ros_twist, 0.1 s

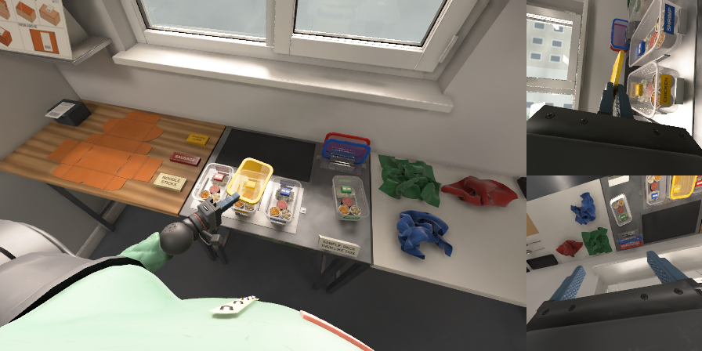R 710 -244 1459, 0 0 -100, 0 100 0, 110. L 465 203 956, 85 -52 -9, -3 12 -99, 6. Head 15 53. Camera 129 19 1573, 58 16 -80, 26 -97 0

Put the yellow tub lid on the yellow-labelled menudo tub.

right_twist: {linear: {x: 0.000, y: 0.000, z: 0.000}, angular: {x: 0.00, y: 0.00, z: 0.00}}
right_gripper: {position: 0.110}
left_twist: {linear: {x: -0.004, y: 0.009, z: -0.082}, angular: {x: -0.28, y: 0.37, z: 0.37}}
left_gripper: {position: 0.004}
head: {pan: 0.00, tilt: 0.00}
